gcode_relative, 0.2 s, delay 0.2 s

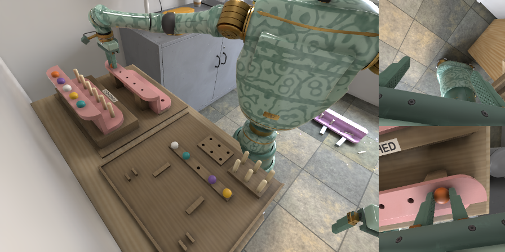R 162 -757 127, 0 -1 -100, -36 -93 0, 26. L 497 280 111, 0 0 -100, 0 -100 0, 110. Base. Camera 797 -83 638, -63 -25 -74, -42 91 5

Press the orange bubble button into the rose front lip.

T1 G91 G1 X-0.1 Y-0.2 Z1.9 A0.0 B0.0 C0.0 S37.4
